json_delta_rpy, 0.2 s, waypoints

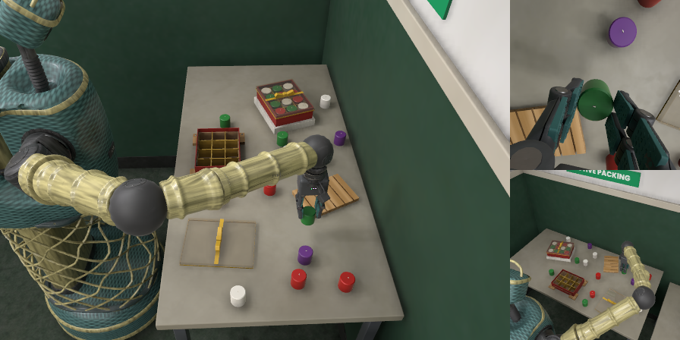R 855 -243 124, 1 -1 -100, -100 -5 -1, 41. Base. Camera 698 -1057 1098, -1 71 -71, 100 2 1

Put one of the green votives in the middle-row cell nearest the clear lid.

{"arm": {"position": {"x": -40.4, "y": 36.9, "z": -0.4}, "rotation": {"roll": 0.5, "pitch": 0.5, "yaw": 0.5}, "grip": 0.27}, "base": {"forward": 0.1, "left": 0.0, "turn_left": 0.0}}
